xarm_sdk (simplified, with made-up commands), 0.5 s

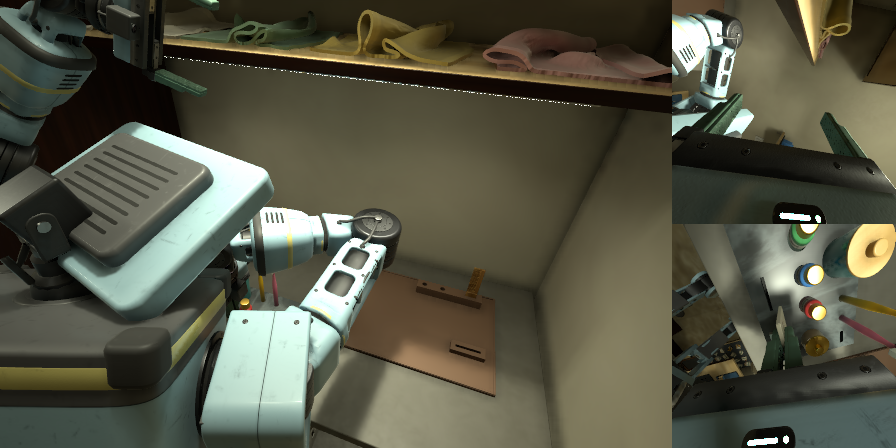R 336 -106 115, 11 -2 -99, 92 -37 11, 4. L 356 -129 647, -22 -92 -32, -4 -31 95, 110. Base. Camera -203 -317 734, 82 -2 -57, 0 -100 3
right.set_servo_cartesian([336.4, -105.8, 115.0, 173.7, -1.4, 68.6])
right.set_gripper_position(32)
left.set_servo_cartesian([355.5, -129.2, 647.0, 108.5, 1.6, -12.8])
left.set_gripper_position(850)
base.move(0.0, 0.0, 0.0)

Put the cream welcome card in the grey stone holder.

right.set_servo_cartesian([338.2, -58.0, 89.8, 173.1, -1.9, 68.7])
right.set_gripper_position(1)
left.set_servo_cartesian([355.2, -129.3, 647.2, 108.4, 1.6, -12.8])
base.move(-0.1, 0.2, 0.0)
